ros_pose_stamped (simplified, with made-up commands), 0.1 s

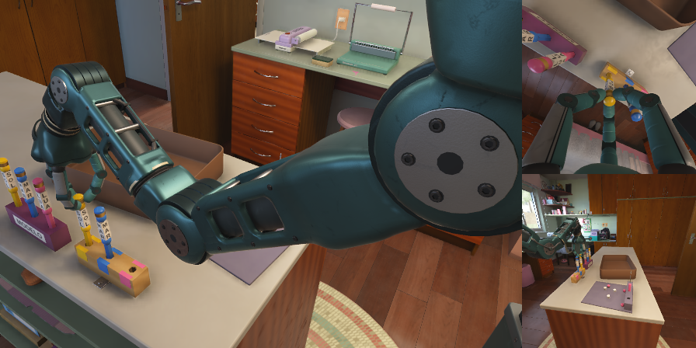R 609 -202 165, 1 0 -100, -99 17 -1, 13, tips 0 -15 152, 13 8 152, -12 7 152. Base. Camera 158 244 614, 20 -80 -56, -96 -28 6
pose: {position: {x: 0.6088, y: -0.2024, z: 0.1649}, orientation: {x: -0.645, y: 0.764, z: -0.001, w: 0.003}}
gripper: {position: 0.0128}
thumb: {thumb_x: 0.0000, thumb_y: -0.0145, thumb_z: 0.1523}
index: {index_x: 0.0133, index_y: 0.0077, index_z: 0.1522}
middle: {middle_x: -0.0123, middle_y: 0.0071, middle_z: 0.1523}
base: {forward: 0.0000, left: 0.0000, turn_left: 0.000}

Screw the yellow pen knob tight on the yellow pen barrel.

pose: {position: {x: 0.6079, y: -0.2019, z: 0.1663}, orientation: {x: -0.645, y: 0.764, z: -0.001, w: 0.003}}
gripper: {position: 0.0000}
thumb: {thumb_x: 0.0000, thumb_y: -0.0119, thumb_z: 0.1513}
index: {index_x: 0.0108, index_y: 0.0067, index_z: 0.1507}
middle: {middle_x: -0.0093, middle_y: 0.0061, middle_z: 0.1508}
